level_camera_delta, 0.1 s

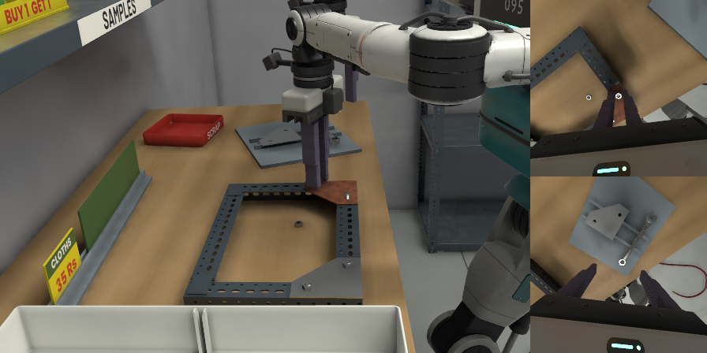R 110 369 1177, 0 100 0, 79 0 62, 102. L 59 426 936, 0 100 0, 53 0 85, 19. Base. Camera 478, -3 41 91, 100 7 0

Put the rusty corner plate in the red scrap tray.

L500500500500499500481
